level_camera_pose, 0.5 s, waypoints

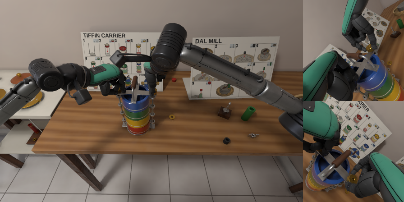R 0 320 367, 0 100 0, -20 0 98, 9, tips 17 31 125, 16 66 125, 7 44 70, -10 41 62, -22 41 56. L -100 330 369, 25 93 25, -66 36 -66, 0, tips 21 -44 80, 17 -51 125, 7 -43 75, -10 -40 66, -22 -39 59. Base. Head 0 42. Camera 543, 0 72 70, 100 0 0
R500580342500600500480500598009t500500500i500500500m500500500r500500500l500500500 L475583342525593525434536434000t500500500i500500500m500500500r500500500l500500500 B500500500 E500500

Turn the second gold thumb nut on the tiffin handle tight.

R500580342500600500481500598011t483500500i514499500m500500499l501500499 L475585343524594524434534433000i499494501
